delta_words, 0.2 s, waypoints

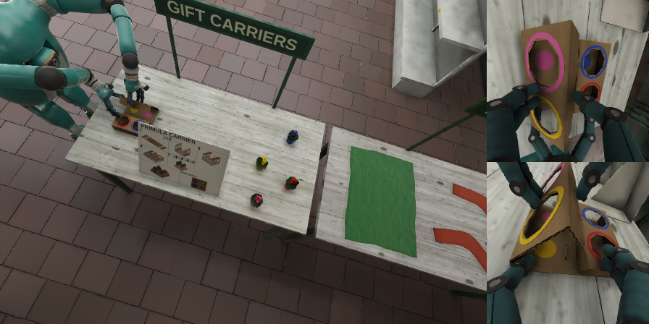R -518 1200 767, 70 58 -42, -23 -37 -90, 102, tips 0 -60 146, 12 59 147, -12 59 146. L -441 1140 762, -10 91 -40, -25 -41 -88, 47, tips 0 15 146, 12 -49 146, -12 -50 146. Base. Camera 1240, 11 92 37, 99 -12 0

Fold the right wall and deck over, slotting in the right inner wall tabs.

R down 11 tipleft 1 open 6t500489497i500500500m500491502 L right 1 down 16 near 7 tipaway 6 tipright 2 close 2t500500499i500501500m500501500 B500500500
